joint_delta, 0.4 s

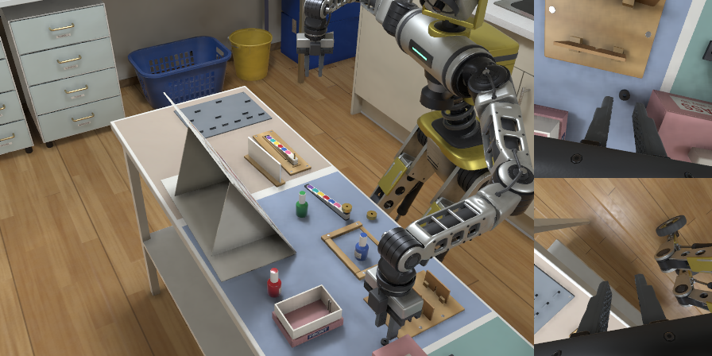R joints 109 94 -104 138 -87 95 -29, 269 -337 127, 0 0 -100, -95 31 0, 30. L joints 60 67 -57 58 -103 89 0, 447 571 44, 0 0 -100, -22 98 0, 25. Torso joints 370. Base. Camera 864 1187 950, -22 -76 -61, -96 28 -1

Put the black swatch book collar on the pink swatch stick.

L478491496485503471493500 B500500500
